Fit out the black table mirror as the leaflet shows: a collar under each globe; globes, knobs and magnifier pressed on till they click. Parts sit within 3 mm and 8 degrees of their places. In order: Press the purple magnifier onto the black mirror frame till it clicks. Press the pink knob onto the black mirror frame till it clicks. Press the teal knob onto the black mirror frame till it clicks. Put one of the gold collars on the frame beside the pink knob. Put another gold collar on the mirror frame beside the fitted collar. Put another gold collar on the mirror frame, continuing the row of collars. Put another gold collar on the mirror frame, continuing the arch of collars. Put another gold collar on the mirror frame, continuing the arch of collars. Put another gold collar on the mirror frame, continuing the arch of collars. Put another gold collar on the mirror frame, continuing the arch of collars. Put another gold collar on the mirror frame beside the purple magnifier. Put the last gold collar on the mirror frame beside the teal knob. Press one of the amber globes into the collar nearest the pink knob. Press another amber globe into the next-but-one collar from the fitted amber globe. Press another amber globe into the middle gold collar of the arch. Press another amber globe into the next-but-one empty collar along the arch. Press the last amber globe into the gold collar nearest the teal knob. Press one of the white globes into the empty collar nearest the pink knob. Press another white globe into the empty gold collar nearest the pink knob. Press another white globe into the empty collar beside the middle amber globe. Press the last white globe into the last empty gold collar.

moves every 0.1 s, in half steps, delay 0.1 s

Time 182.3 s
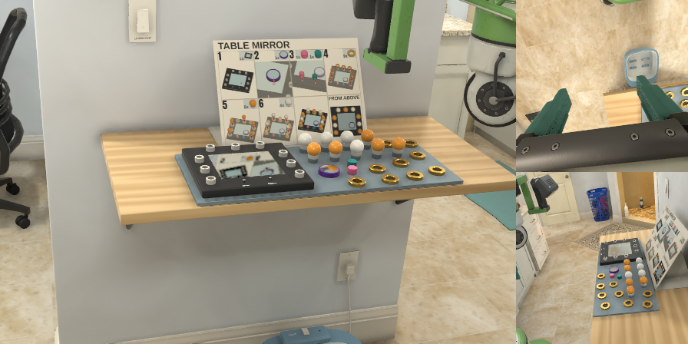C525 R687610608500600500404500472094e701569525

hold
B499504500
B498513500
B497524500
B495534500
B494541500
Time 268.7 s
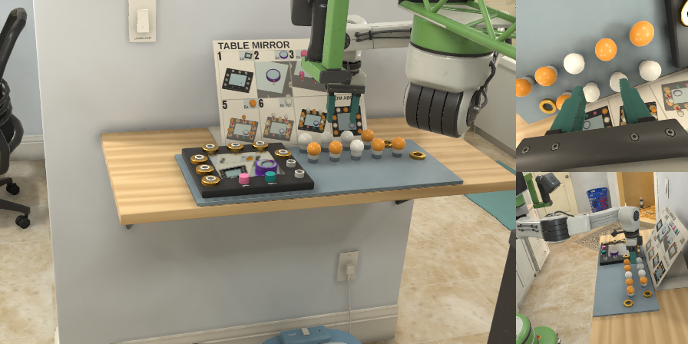C525 R567657681500600500400500495050e631584627

R595488553500516500500e528502483
R594490551500516500500e523506487
R592504550500514500500e516508491
R587524547502514499500
R565558537502514499500
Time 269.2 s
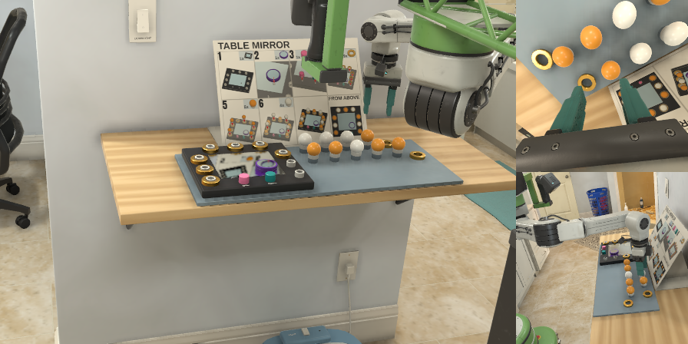C525 R592656695499600500400500509050e637585623

R542584523500512500500
R518584511e493544506
R506568505501504498500e493532506
R500540500
R500520500
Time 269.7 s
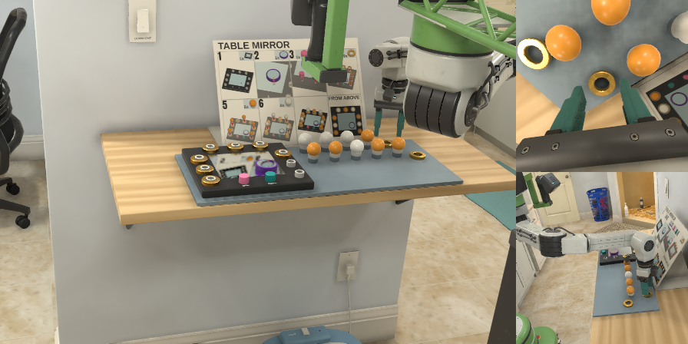C525 R600675700500600500401500516050e637596624

hold
hold
hold
R499506498
R499514498
R499518498
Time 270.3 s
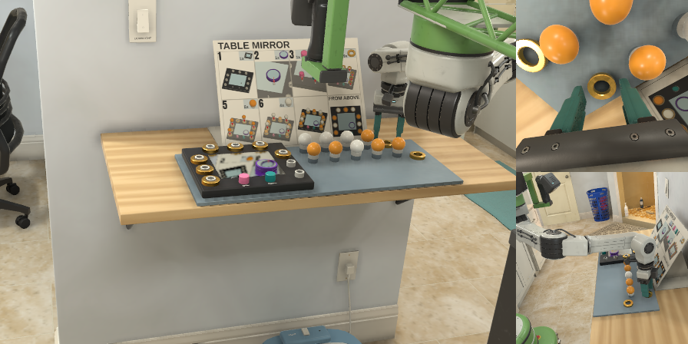C525 R600677700500600500401500516050e637598625

R500514500500500500460
R500508500500500500460
R500504500500500500460
hold
hold
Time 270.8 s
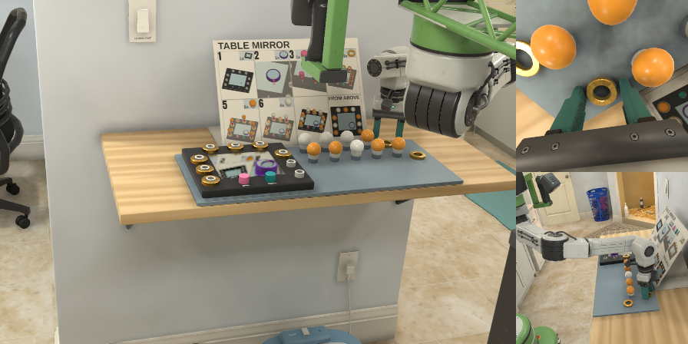C525 R600680700500600500401500516050e636600625

R500498500500500500460
hold
hold
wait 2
R499474498
R499444498
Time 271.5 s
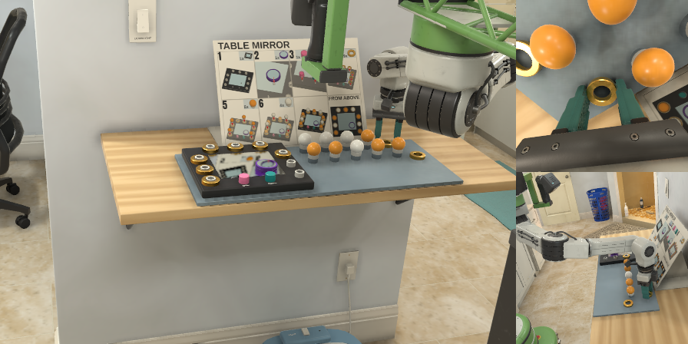C525 R600680700500600500401500516040e636600625

R493418492500496500500e510450493
R480410483500492500500e508442493
R454422464498488501500e506446492
R434446446498486501500e506462492
R423474435500486500500e503474495
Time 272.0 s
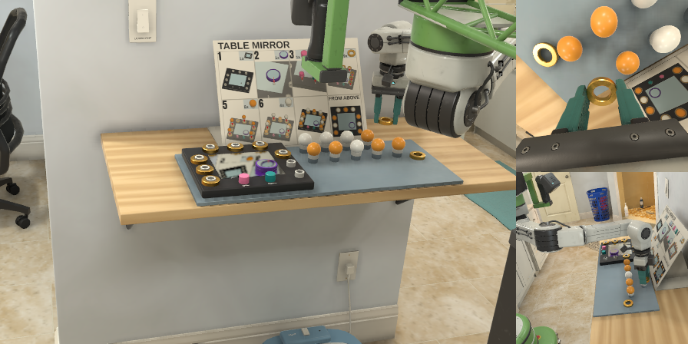C525 R595661696500600500401500511040e639588623

R418492433500486500500e498482499
R413504432498486501500e489492505
R413510432499486502500e483500511
R415512431499486502500e483502511
R415512431500486500500e473502516
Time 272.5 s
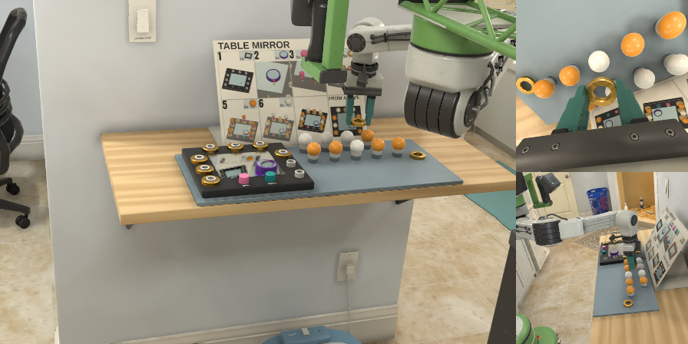C525 R573659678500600500400500498040e637584623

R415512431500486500500e464504521
R415514431498486501500e463506521
R415514431498486501500e457508523
R415514431500486500500e451512525
R418516433500486500500e447510524
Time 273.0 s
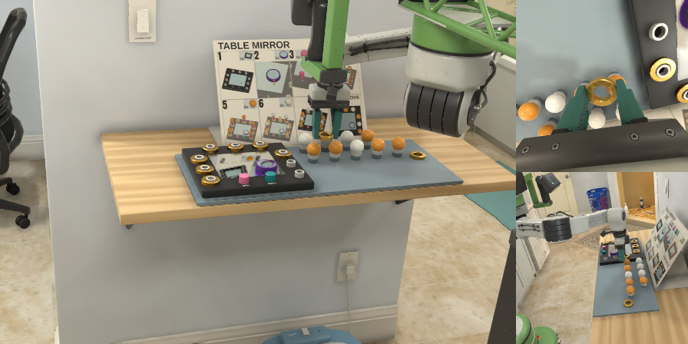C525 R550663660500600500401500485040e628585629

R421522436500486500500e440512524
R437528448500486500500
R458528464501488502500
R480522483499492502500
R492514494
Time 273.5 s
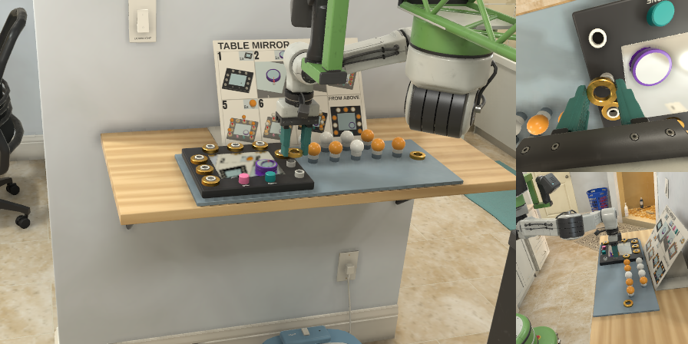C525 R532669645500600500404500473040e615589634

R498504501500500500500
hold
hold
hold
R500510500
R499518498
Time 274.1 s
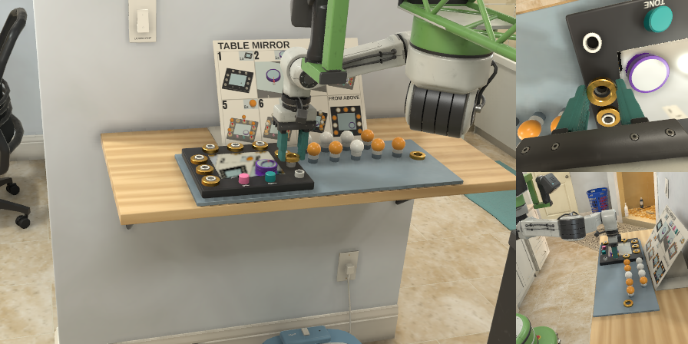C525 R531671645500600500404500472040e614591634

R499518498
R502514499500500500510
hold
R500504500
hold
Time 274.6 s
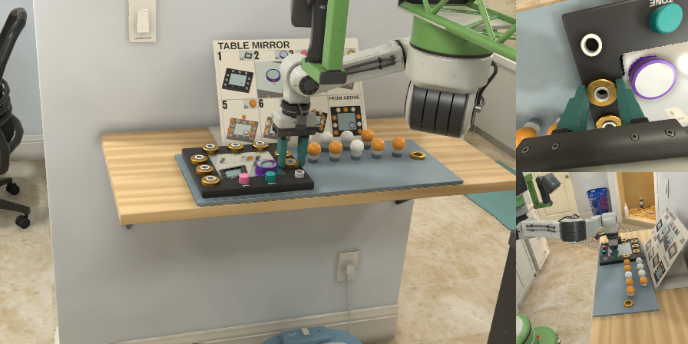C525 R531675645500600500404500472043e614593635

hold
hold
R502472499500498500500
R507444502500496500500e511458495
R526422511500494500500
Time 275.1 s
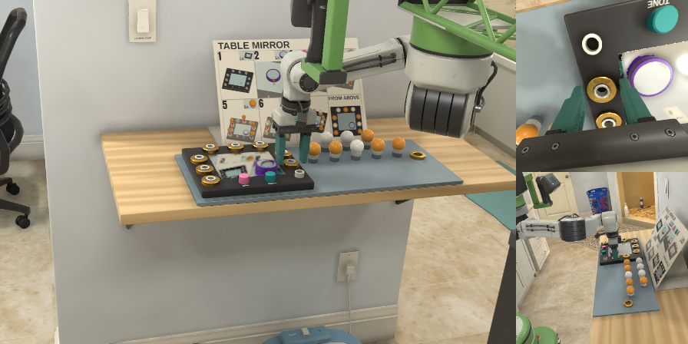C525 R531671645500600500404500471050e614593635

R548420521500490500500
R574440532500488500500
R593466539500488500500e575474463
R602484543500490500500e574486461
R602492543500490500500e570496461
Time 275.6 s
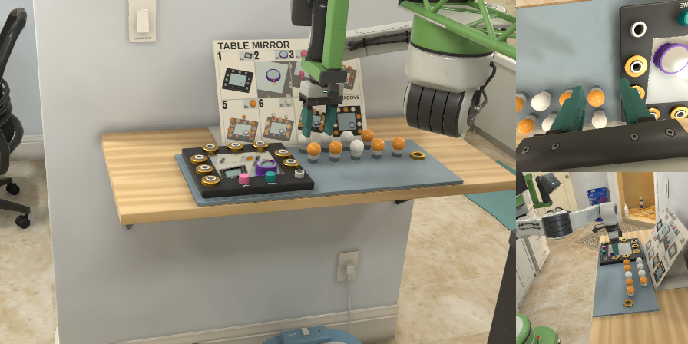C525 R549656652500600500408500462050e628581628

R603496545500488500500e565500460
R605496544499488498500e559498460
R605494544499488498500e555496459
R602496543500490500500e549500461
R602494543500490500500e545502462
